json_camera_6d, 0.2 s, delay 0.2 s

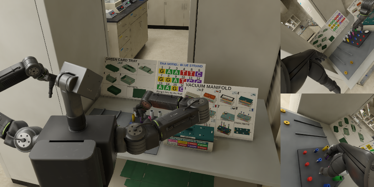R 1 140 1443, 3 87 50, -38 -45 81, 30, tips 13 18 104, 20 61 105, 5 61 106, -9 33 55, -18 32 50. L -419 -11 1260, 4 86 50, -46 46 -76, 81, tips 13 10 103, 18 -89 104, 3 -90 105, -11 -90 102, -24 -88 86. Base. Camera 1780, -4 -86 -50
{"right": {"position": [0.001, 0.140, 1.443], "rotation": [-0.924, 0.217, -0.314, -0.381, -0.451, 0.807], "gripper": 0.030, "thumb": [0.013, 0.018, 0.104], "index": [0.020, 0.061, 0.105], "middle": [0.005, 0.061, 0.106], "ring": [-0.009, 0.033, 0.055], "little": [-0.018, 0.032, 0.050]}, "left": {"position": [-0.419, -0.011, 1.260], "rotation": [0.886, 0.201, -0.419, -0.463, 0.463, -0.756], "gripper": 0.081, "thumb": [0.013, 0.010, 0.103], "index": [0.018, -0.089, 0.104], "middle": [0.003, -0.090, 0.105], "ring": [-0.011, -0.090, 0.102], "little": [-0.024, -0.088, 0.086]}, "base": [0.000, 0.000, 0.000]}

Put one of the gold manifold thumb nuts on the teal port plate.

{"right": {"position": [-0.029, 0.136, 1.441], "rotation": [-0.899, 0.245, -0.363, -0.436, -0.435, 0.788], "gripper": 0.041, "thumb": [0.013, 0.011, 0.104], "index": [0.020, 0.067, 0.105], "middle": [0.005, 0.067, 0.106], "ring": [-0.009, 0.034, 0.056], "little": [-0.018, 0.032, 0.050]}, "left": {"position": [-0.420, -0.010, 1.261], "rotation": [0.886, 0.201, -0.419, -0.463, 0.463, -0.756], "gripper": 0.081, "thumb": [0.013, 0.010, 0.103], "index": [0.018, -0.089, 0.104], "middle": [0.003, -0.090, 0.105], "ring": [-0.011, -0.090, 0.102], "little": [-0.024, -0.088, 0.086]}, "base": [0.000, 0.000, 0.000]}
